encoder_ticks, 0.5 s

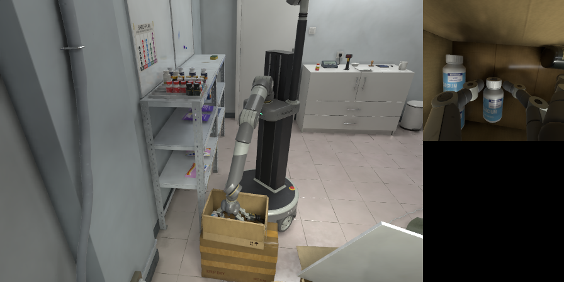R joints -33 98 -5 57 -14 40 -105, 547 230 422, -6 -20 -98, -66 75 -11, 40, tips 0 -33 176, 30 125 157, 0 31 178, -30 125 157. Torso joints 740. Base. Camera 1325 1140 1577, -53 -72 -46, -80 60 -3
1677,3166,1987,2695,1886,2502,856,40,0,-33,176,30,125,157,0,31,178,-30,125,157,740,0,0,2048

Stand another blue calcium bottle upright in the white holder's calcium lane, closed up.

1678,3193,1988,2662,1885,2504,858,40,0,-33,176,30,124,157,0,31,178,-30,125,157,740,0,0,2048
